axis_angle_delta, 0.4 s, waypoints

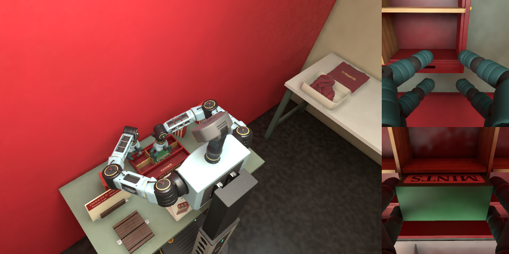R 431 -5 86, -1 0 -100, 0 -100 0, 91, tips 19 -54 131, 19 53 131, -19 53 131, -19 -55 132. L 520 133 94, 0 0 -100, 1 100 0, 26, tips 19 21 131, 19 -21 131, -19 -20 131, -19 21 131. Base. Camera -325 562 1548, 43 -45 -78, -64 -76 9

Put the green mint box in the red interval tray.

right position: 0.0 -0.1 0.5; rotation: 0.84 0.46 -0.29 0.1; gripper: 11.2; thumb: 0.0 -1.2 0.0; index: 0.0 1.3 0.0; middle: 0.0 1.3 0.0; ring: 0.0 -0.9 0.0
left position: 2.0 8.4 5.5; rotation: -0.03 0.98 -0.19 0.1; gripper: 2.6; thumb: 0.0 0.0 0.0; index: 0.0 0.0 0.0; middle: 0.0 -0.1 0.0; ring: 0.0 0.1 0.0
base: 0.0 0.0 0.0
